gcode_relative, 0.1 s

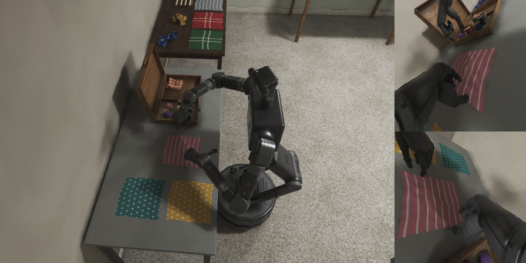R 500 -93 921, 0 -1 -100, 64 77 0, 23, tips 15 20 124, 15 74 126, 6 43 74, -10 40 66, -21 39 59. L 413 115 862, 12 -17 -98, -65 73 -21, 23, tips 15 -20 125, 15 -73 126, 7 -43 74, -10 -40 66, -21 -39 59. Base. Camera 287 1060 2336, 6 -62 -78, -100 -7 -2

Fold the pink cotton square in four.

T1 G91 G1 X0.0 Y0.0 Z0.0 A0.0 B0.0 C0.0 S23.0
T2 G91 G1 X5.9 Y-0.5 Z1.9 A1.0 B0.9 C1.9 S23.2
